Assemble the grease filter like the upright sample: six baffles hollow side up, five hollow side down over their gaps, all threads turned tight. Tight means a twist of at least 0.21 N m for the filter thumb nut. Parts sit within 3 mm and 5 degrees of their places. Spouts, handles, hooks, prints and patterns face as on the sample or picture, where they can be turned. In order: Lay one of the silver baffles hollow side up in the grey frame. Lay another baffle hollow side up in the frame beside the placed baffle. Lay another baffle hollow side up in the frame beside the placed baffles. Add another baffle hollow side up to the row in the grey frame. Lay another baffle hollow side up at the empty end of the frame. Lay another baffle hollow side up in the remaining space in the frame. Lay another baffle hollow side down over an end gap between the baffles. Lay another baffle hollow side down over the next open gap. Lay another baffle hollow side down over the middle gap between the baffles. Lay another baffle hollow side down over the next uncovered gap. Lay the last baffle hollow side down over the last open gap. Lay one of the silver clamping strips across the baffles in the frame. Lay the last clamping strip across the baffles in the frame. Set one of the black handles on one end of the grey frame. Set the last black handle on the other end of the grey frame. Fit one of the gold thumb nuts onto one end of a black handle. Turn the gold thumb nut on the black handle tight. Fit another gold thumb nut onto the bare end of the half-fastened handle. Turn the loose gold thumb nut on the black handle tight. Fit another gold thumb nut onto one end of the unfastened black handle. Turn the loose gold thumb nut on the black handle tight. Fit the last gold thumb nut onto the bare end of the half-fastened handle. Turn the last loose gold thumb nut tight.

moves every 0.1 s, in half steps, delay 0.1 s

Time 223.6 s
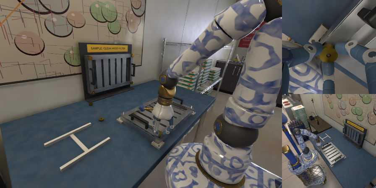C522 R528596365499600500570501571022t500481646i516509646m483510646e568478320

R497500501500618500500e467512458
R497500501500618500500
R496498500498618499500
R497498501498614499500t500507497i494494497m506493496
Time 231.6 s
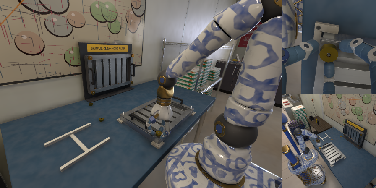C522 R528596365500600500435500576034t500475647i522513647m479513647e572477328

R500500500500386500500
R500500500500384500500
R500500500500384500500
R501500498500388500500
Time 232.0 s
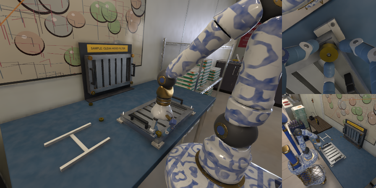C522 R527596365500600500400500502034t500475647i522513647m479513647e573477329

R500500500500386500500t500504499i497498500m502498500
R500500500500386500500t500506499i492496500m507496500
R500500500500390500500t500506500i490495500m509495500
R500500500500408500500t500505500i495497500m504497500
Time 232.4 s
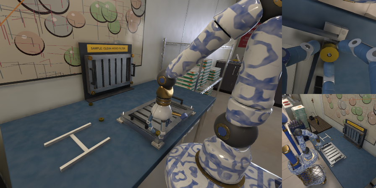C522 R527596365501600500432500427026t500479646i518511647m482510647e573477330

R500500500500434500500t500505500i500499499m500500499
R502500501499464502500t500503498i495495497m506498497
Rt500505497i490492495m511496495
Rt500508496i486490493m515493493
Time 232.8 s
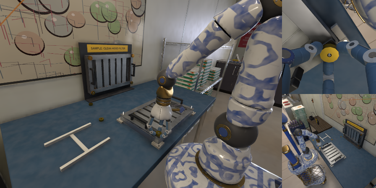C522 R528596365500600500466500406023t500481646i516511647m482509647e573477330

Ri487491493
R500498500503504499500m514494494
R500498500501522498500
R500498500500548500500
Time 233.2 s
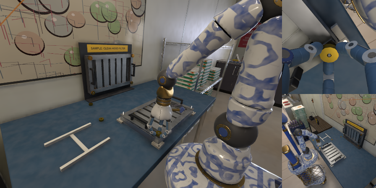C522 R527596365500600501463501407022t500481646i516510647m483509647e573477330

R500500500500578500500m513494494
R501500498500602500500
R500498500500612500500
R499498497500614500500e494500491
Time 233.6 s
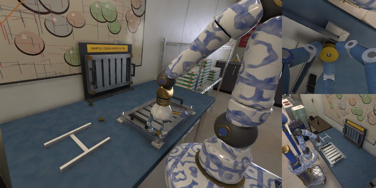C522 R527596365500600500416500445022t500481646i517509647m484509647e573477329

R499500497500614500500i486494493m512494494
R498500499500616500500
R498498499500616500500
R498498499499616502500
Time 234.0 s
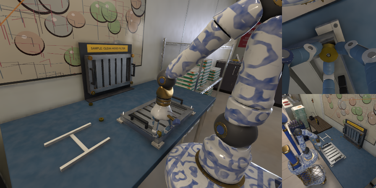C522 R527596365501600500404501527022t500481647i516509647m483509647e572476329

R497498498499614502500
R496498500498614499500
R497498501498614499500t500509496i489494495e494502494
R497498501500612500500
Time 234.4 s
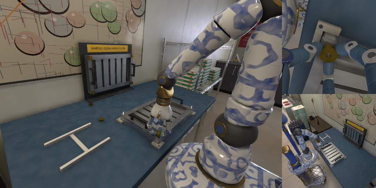C522 R527596365501600499456501590022t500481647i515510647m483509647e571477328

R496498500502614501500
R494498501502616501500
R496498502500614500500
R497498501499616502500e489502484
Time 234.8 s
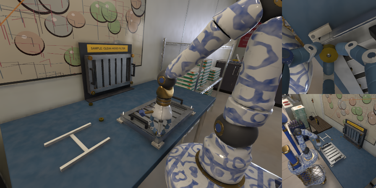C522 R527596365500600500538500592022t500481646i515510647m483509647e570477326

R497498501499616502500
R497498501500616500500i488492494
R496498502500614500500e478506470
R496498502500614500500
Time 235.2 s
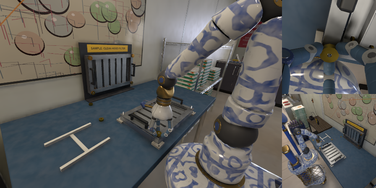C522 R527596365500600499595500532022t500482646i516510647m483510647e567478321

R497498501500614500500
R497498501500612500500t500506497i490494495m510494495
R497498501500592500500t500502499i496498499m503498499
R499498502500562500500t500499500i500501500m499500500
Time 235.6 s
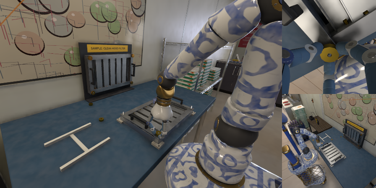C522 R527597365500600500588500453022t500482646i517510647m484510647e560480312

R499498502500512500500t500499500i500501500m498501500
R499498502500464500500t500498500i501501499m498501500
R499500502500422500500t500497500i501501499m498501500
R500500500502398501500t500495500i505502499m496502500
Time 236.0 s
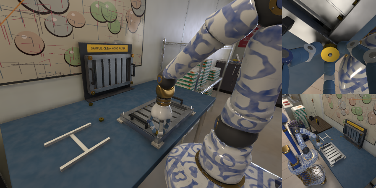C522 R527596365500600500589500455027t500480646i518512648m481511647e562479315

R500500500502388501500
R500500500500386500500i503500499m498501499
R500500500500386500500
R502500501500386500500i499499500
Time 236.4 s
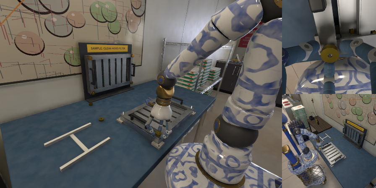C522 R527596365500600500594500535034t500476646i522513647m478513647e569477323

R501500498500386500500
R500500500500386500500
R500500500500386500500
R500500500500384500500
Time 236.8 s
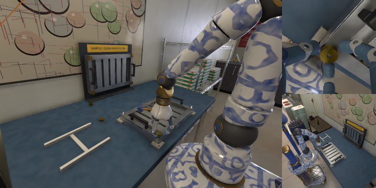C522 R527596365500600500536500593034t500476646i522513647m478513646e571477327

R500500500500386500500
R500500500499386502500
R500500500499386502500
R502500501502388501500
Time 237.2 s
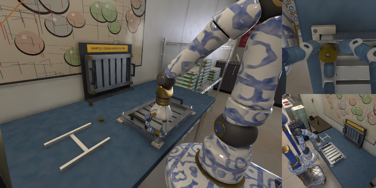C522 R527596365500600499453501588034t500476646i521513647m478513646e572477329

R502500501502386501500
R500500500500386500500
R500500500500386500500
R500500500500384500500
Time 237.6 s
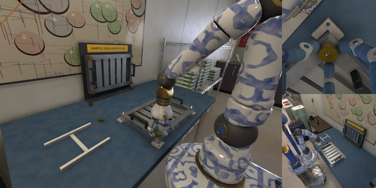C522 R527596365500600500403500524034t500476646i521513647m478513646e572477330

R501498498500386500500
R500498500500386500500t500502500i497498500m502499500
R500500500502386501500t500508500i493495500m507496500
R500500500502390501500t500504500i497498499m503498500
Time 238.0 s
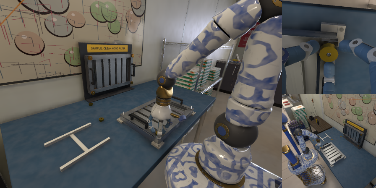C522 R527596365500600500418500442031t500477646i520512647m479513646e573476330

R500500500500410500500t500504499i494497498m505497498
R500500500500436500500t500505497i492495495m507496496
R500500500500464500500t500507497i490493495m509495496
Rt500506497m507496496
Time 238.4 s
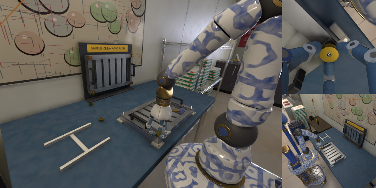C522 R527597365500600500464500407023t500480646i516511646m484510645e573476330

Rt500507497i491492495m508495496
Rt500505498i495494497m504497498
R499498502500504500500i495493497
R499498502500524500500
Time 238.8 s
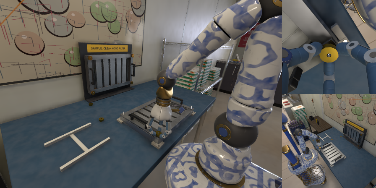C522 R527597365500600500466500406022t500481646i516511646m484509645e573476330

R500498500500548500500i494493497m505497498
R500498500500578500500t500506498i492493496m506496498
R500498500500602500500t500507497m506495497
R500498500500612500500i490494496
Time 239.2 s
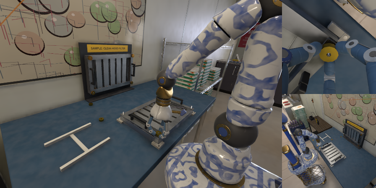C522 R527596365500600500429500429022t500480646i517509646m485510645e573476330

R500500500500614500500t500508496i490494495e494500494
R500500500498614499500m506495496
R500498500498616499500m506495497
R500498500500616500500
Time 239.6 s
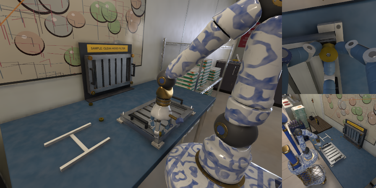C522 R527597365500600500400500506022t500480646i516509646m485509645e572476330

R498498499500614500500
R498498499500614500500
R498498499498614499500i493493496
R498498499500614500500e495502492
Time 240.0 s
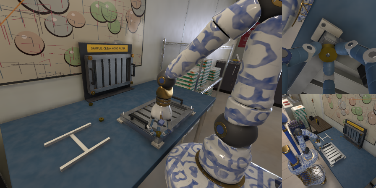C522 R527597365500600500438500578022t500480646i516509646m484509645e572476329

R498498499500616500500m508494496
R498498499500616500500
R497498501499614502500
R497498501499614502500e494502487
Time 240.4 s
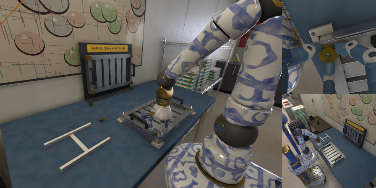C522 R527597365500600500518500598022t500480646i516509646m484510646e571477328

R496498500500614500500
R496498500500616500500
R496498500500616500500e488502481
R496498500500616500500
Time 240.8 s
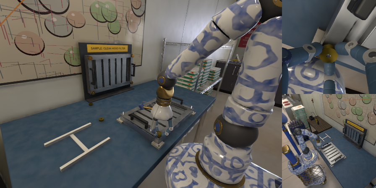C522 R528597365500600500586500552022t500481645i516509646m484511646e569477325

R496498500500614500500
R497498501500614500500t500507498m508491495e474508463
R496498502500610500500t500505499i494494497m506493497
R496498502500590500500t500502499i498498499m502498499e459516449
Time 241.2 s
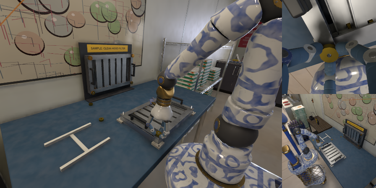C522 R528597365500600500596500471022t500481646i517510646m484511646e564479318

R496498502500562500500t500500499i500501500m499500500e449524438
R496498502502514501500t500499499i501501500m499501500e466516460
R497498501501464503500t500498500i501501500m498500500
R500500500499422502500t500497500i501500499m498500499
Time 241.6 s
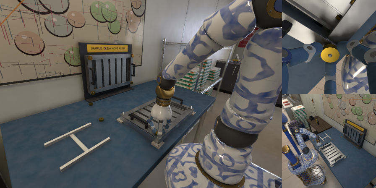C522 R527597365500600501583500444026t500481645i519512647m483513646e559481311

R501500503500398500500t500498500m498500500
R499500502502388501500
R500500500502388501500i501500500
R500500500500388500500m500501500
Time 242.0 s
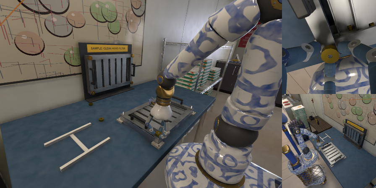C522 R527597365499600500599501516029t500478645i519512646m480513646e567477321

R500500500500388500500
R500500500500386500500t500499501i502501500m499500500
R501500498502388501500
R500500500502386501500
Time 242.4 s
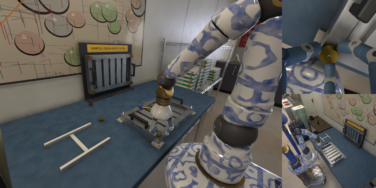C522 R527597365500600499554501584031t500478646i520512646m480513646e570477327

R502500501500386500500t500499500
R500500500500386500500t500498500m499500500
R500500500500386500500
R500500500500386500500
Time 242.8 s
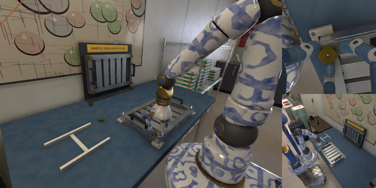C522 R527597365500600499473501596033t500476646i521513646m479513646e571477329

R500500500500386500500
R500500500502386501500
R500498500502386501500
R500498500500386500500
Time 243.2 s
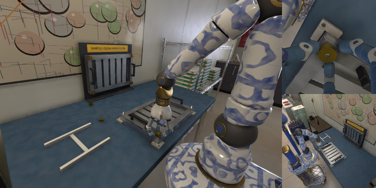C522 R527597365500600500410500543034t500475646i521513646m479513646e572476329

R500500500500386500500
R500500500500386500500
R503500499500386500500t500501500i499499500m502498500
R502500501500386500500t500507500i494496500m506495500
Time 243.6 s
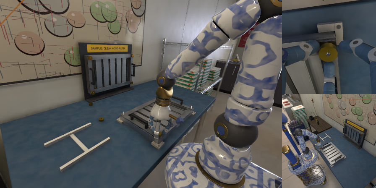C522 R527597365500600500408500461034t500475646i521513646m479513646e572476330

R500500500502390501500i495497500m505497500
R500500500502408501500t500503499i495497498m504497498
R500498500500434500500t500505497i492495496m508496496
R500498500500464500500t500507497i490493495m510495495
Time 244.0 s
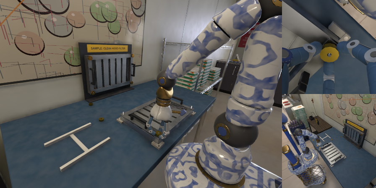C522 R527597365500600500457500410024t500480646i517511646m483509646e573476330

Rt500507497i492493495m509496496
Ri492492495m508495496
R499498502500500500500
R499498502500504500500i492492496
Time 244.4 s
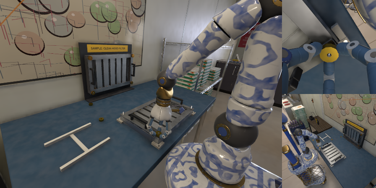C522 R527597365500600500466500406022t500481645i516511646m485509645e573476330

R499498502500524500500
R499498502500548500500
R500498500500578500500
R500498500500602500500m506494497
